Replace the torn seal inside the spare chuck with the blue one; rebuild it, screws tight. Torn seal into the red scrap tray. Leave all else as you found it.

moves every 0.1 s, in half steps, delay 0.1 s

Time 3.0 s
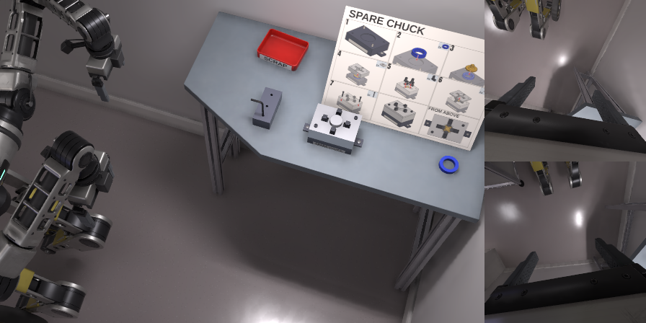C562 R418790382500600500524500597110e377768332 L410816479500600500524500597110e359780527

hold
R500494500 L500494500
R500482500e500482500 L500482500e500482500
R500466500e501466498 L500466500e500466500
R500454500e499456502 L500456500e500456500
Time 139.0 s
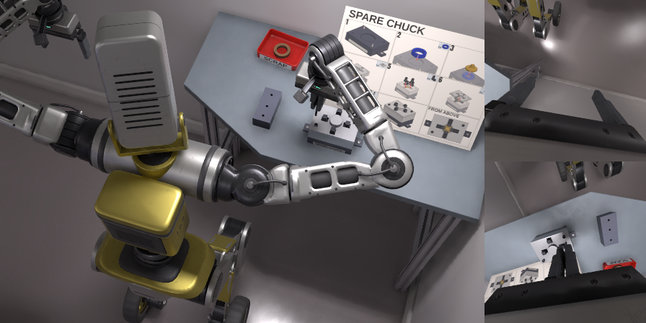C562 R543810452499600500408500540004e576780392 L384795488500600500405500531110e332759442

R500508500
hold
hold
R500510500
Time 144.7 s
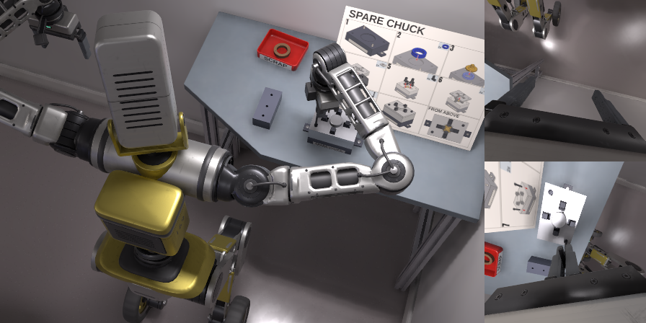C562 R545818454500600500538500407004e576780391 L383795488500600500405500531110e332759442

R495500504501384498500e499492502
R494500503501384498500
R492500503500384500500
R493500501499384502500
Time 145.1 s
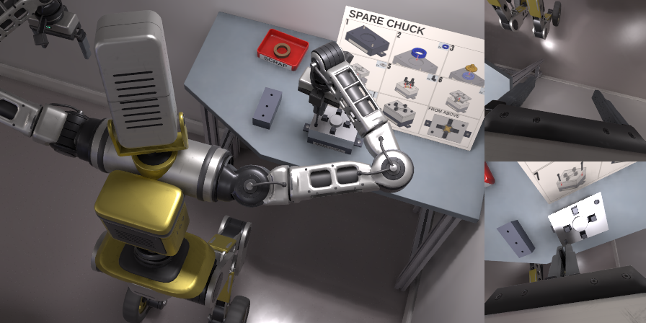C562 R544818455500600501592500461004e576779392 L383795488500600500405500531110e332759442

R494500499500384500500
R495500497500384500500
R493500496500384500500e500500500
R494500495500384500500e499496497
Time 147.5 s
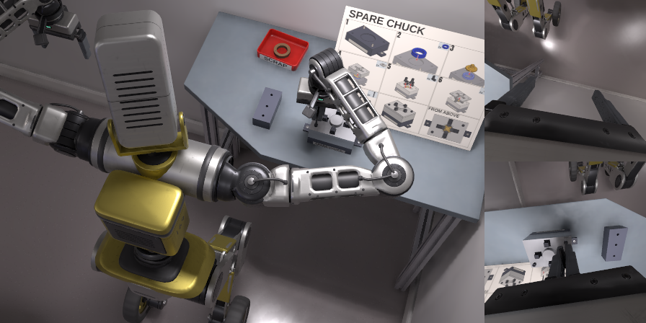C562 R543819452500600500404500528004e576784391 L384795488500600500405500531110e332759442

R496498503500582500500
R495500504502604501500e498494504
R495500506502614501500
R496500507500616500500
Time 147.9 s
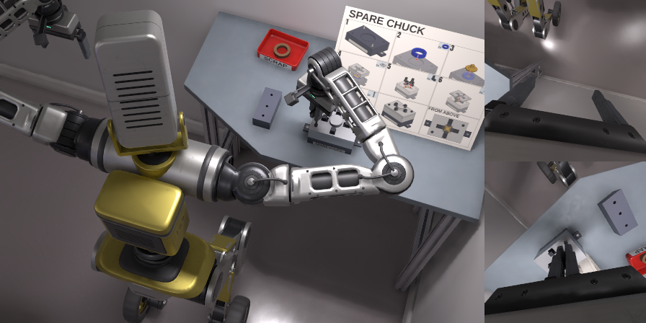C562 R542819452500600500439500579004e576783391 L383795488500600500405500531110e332759442

R498500508500616500500e499494506
R499500506502614501500e497490501
R501500507502614501500
R503500508500616500500
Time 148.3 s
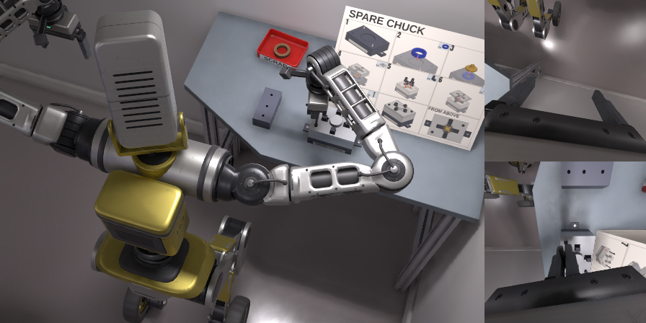C562 R542819454500600500533500594004e576781392 L384795488500600500405500531110e332759442

R503500506500616500500
R504500505503616499500
R505500503502616501500e497490496
R505500503500616500500
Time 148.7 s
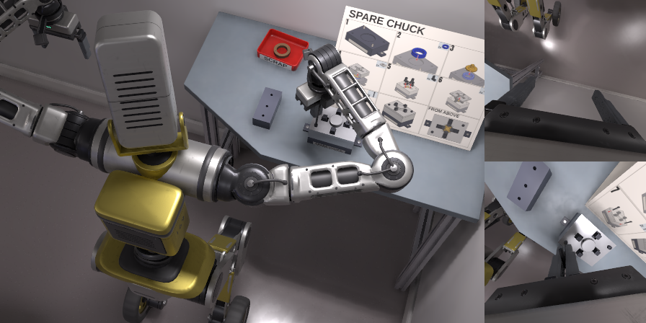C562 R543819455500600501590500543004e576782393 L384795488500600500405500531110e332759442

R506500501500616500500
R507500499500616500500
R505500498502616501500
R506500497500616500500
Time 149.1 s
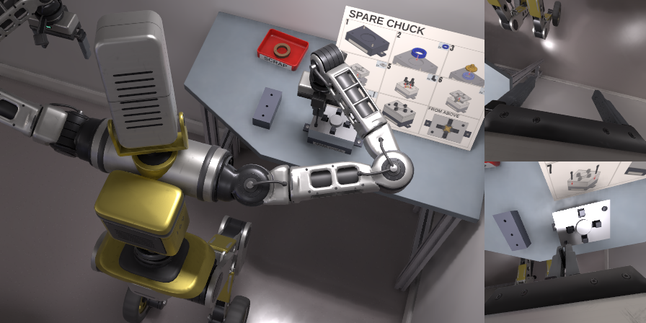C562 R544819455500600500590500457004e576781392 L384795488500600500405500531110e332759442

R505500496499616502500
R503500495499616502500e499496493
R501500494500616500500
R499500493500616500500
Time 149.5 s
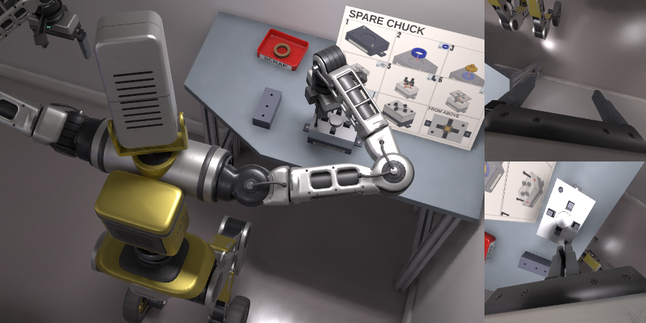C562 R545819454500600500513500401004e576780390 L384795488500600500405500531110e332759442

R499500493502616501500
R497500494502612501500e498496495
R496500495499592502500
R496500498499564502500
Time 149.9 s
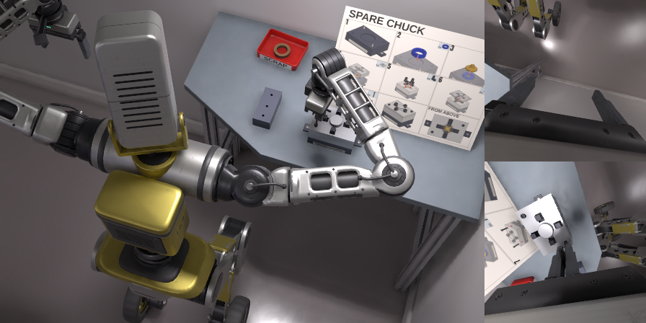C562 R545819452501600501442501418004e576781389 L384795488500600500405500531110e332759442

R498498499499522502500
R500494500500490500500
R499492502502484501500
R500490500
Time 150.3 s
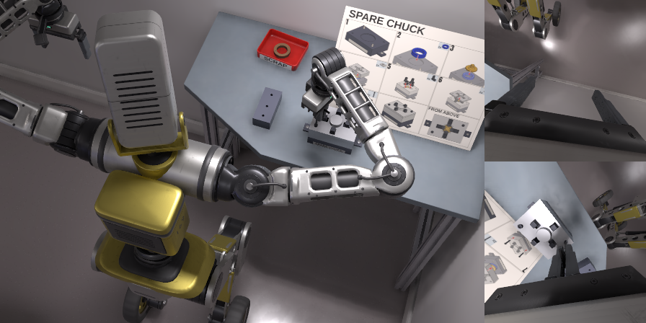C562 R545819452500600501433500425004e576780389 L383795488500600500405500531110e332759442

R502494501500498500500
hold
hold
hold
R500500500498480499500
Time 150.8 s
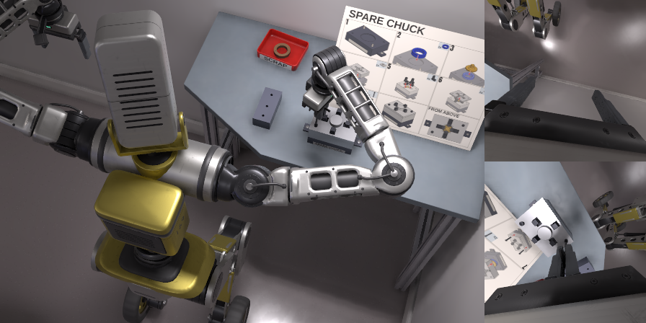C562 R545818452500600501434500425004e576780389 L383795488500600500405500531110e332759442

R502500501498454499500
R503500504500422500500
R502500505500398500500e500496500
R501500507500388500500
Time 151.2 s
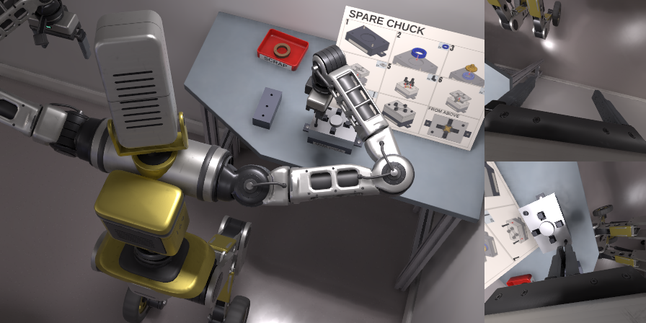C562 R545818453500600500464500407004e576780390 L383795488500600500405500531110e332759442

R498498508500384500500
R499500506500384500500
R497500505500384500500
R495500504500384500500
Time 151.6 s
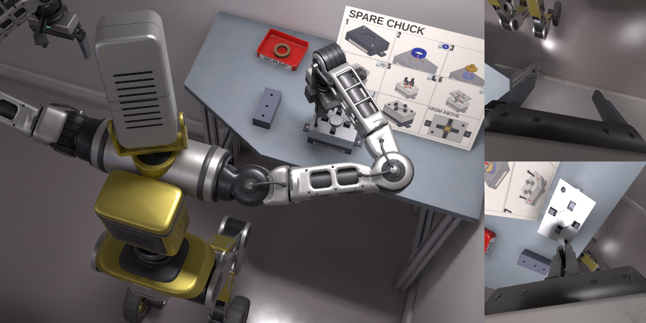C562 R545818454500600500558500418004e576780392 L384795488500600500405500531110e332759442

R494500503500384500500e500498504
R494500503500384500500
R492500503502384501500
R492500498500386500500
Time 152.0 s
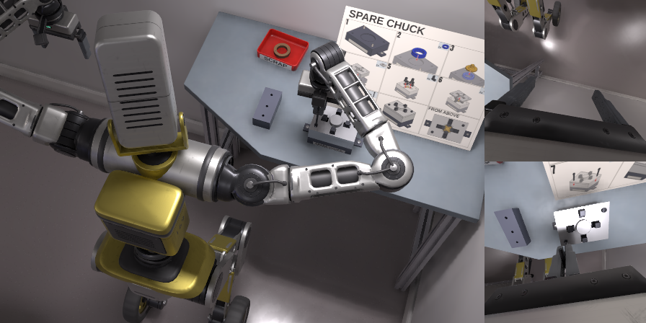C562 R544818455500600500598500482004e576780393 L383795488500600500405500531110e332759442

R495500497500386500500e499500502
R495500497500384500500
R494500495500384500500
R497500494500384500500e499498497
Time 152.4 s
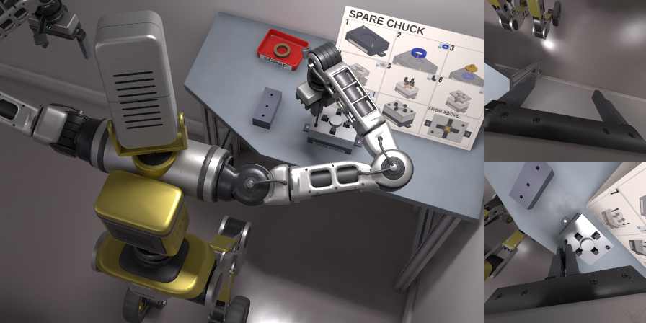C562 R542818454500600500568500573004e576781393 L383795488500600500405500531110e332759442

R498500495499384502500
R499500493499384502500
R499500493500384500500
R501500494501384498500
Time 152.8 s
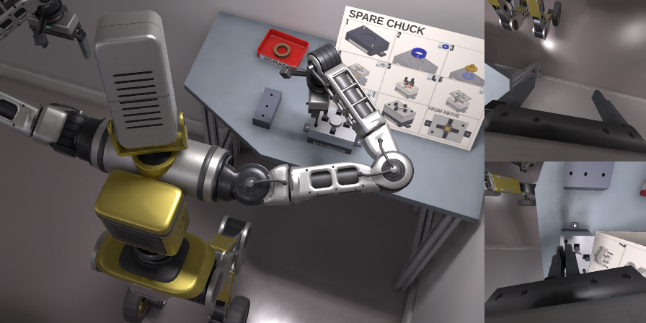C562 R542818453499600500497500600004e576782392 L383795488500600500405500531110e332759442

R504500493500384500500
R505500494500384500500e499500493
R506500497500390500500e500496491
R505500498500414500500
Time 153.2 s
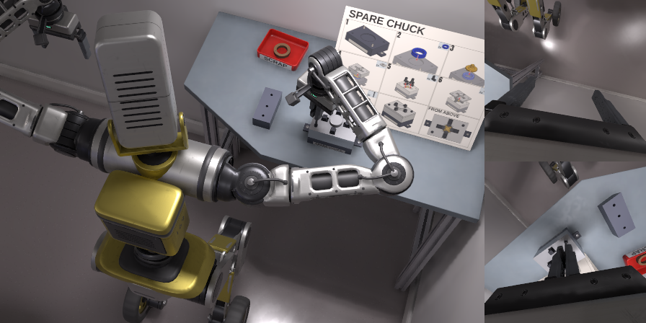C562 R543818452499600500421500561004e576783391 L384795488500600500405500531110e332759442

R503504499498442499500
R501506498500470500500
R500504500500492500500
R500504500500504500500
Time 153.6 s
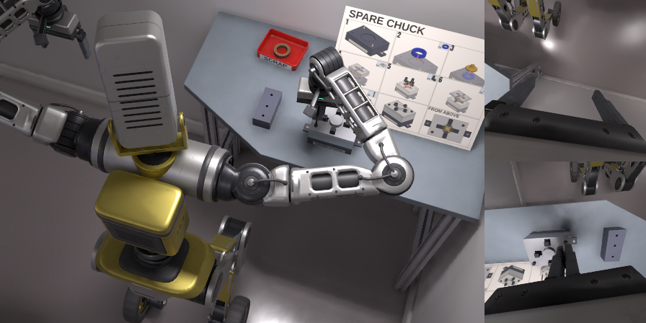C562 R543819451500600500401500517004e576783390 L383795488500600500405500531110e332759442

R500506500500508500500
hold
R500502500500502500500
hold
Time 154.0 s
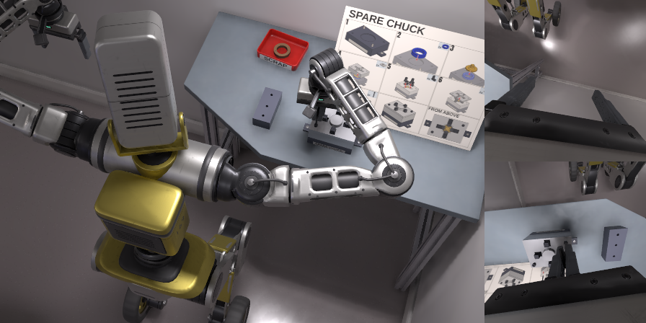C562 R543819452500600500402500521004e576783390 L384795488500600500405500531110e332759442

hold
R497500501500524500500
R497500501500554500500
R495500502500582500500
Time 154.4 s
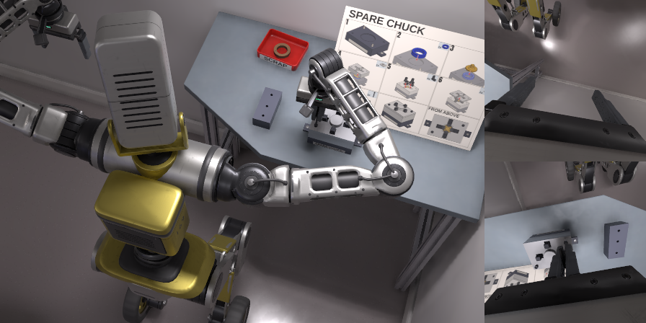C562 R543819452500600500406500534004e576783390 L384795488500600500405500531110e332759442

R494500503500604500500
R495500506500612500500
R496500507499616502500e499494506
R499500506502616501500e497488501
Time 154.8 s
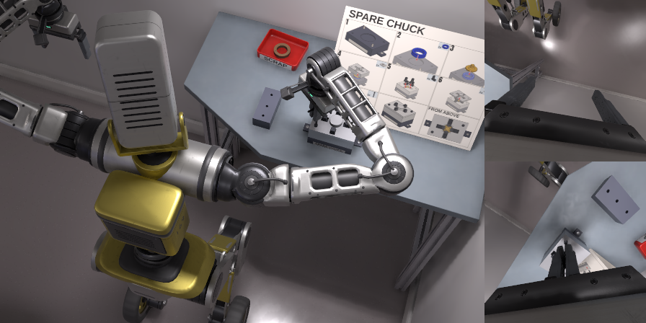C562 R542820453500600500458500591004e576783392 L384795488500600500405500531110e332759442

R499500506502616501500
R501500507500616500500
R503500508500616500500
R503500506500616500500
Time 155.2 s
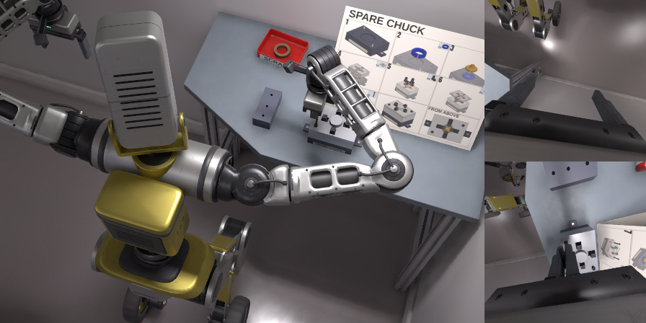C562 R542820454500600500554500584004e576782393 L384795488500600500405500531110e332759442

R504500505500616500500
R505500503500616500500e499494497
R506500501500616500500
R507500499500616500500
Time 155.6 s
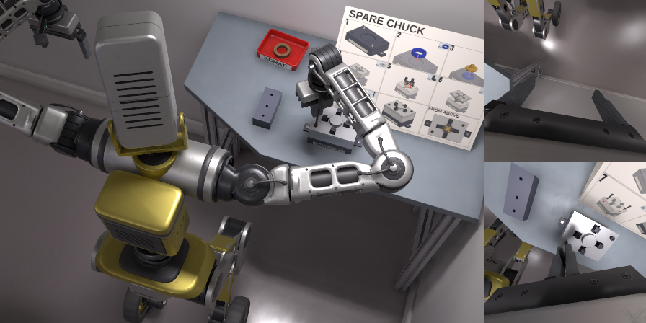C562 R543820455500600500599500511004e576781392 L383795488500600500405500531110e332759442

R507500499500616500500
R506500497500616500500
R505500496500616500500e499494493
R505500496498616499500
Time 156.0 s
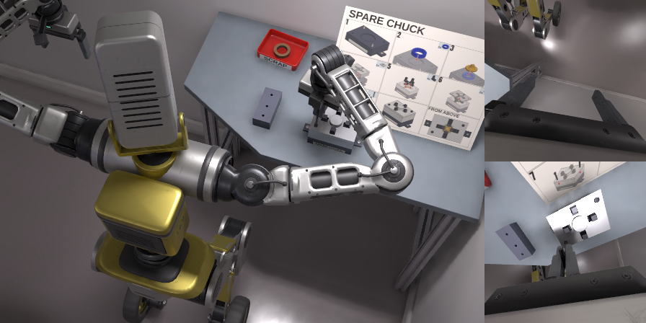C562 R545820455500600501579501438004e576782392 L384795488500600500405500531110e332759442

R503500495499616502500
R501500494499616502500
R499500493500614500500
R497500492500614500500e499496493
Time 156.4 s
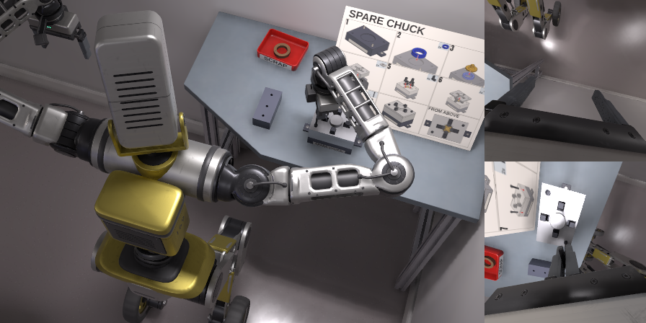C562 R545820453500600500501500400004e576781390 L384795488500600500405500531110e332759442

R497500494499612502500
R497500496499592502500
R497500496499564502500
R498498499500524500500
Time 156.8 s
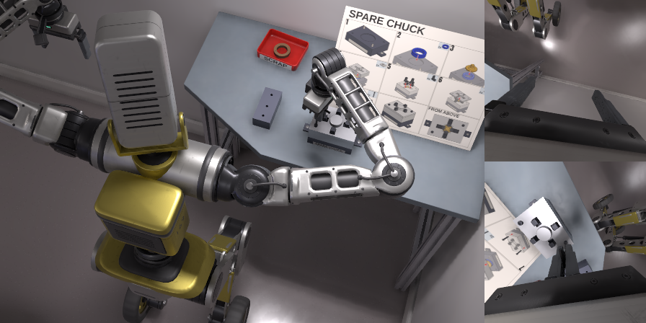C562 R545820452500600500429500429004e576781389 L383795488500600500405500531110e332759442

R500494500500490500500
R500492500500484500500
R500492500500492500500
hold
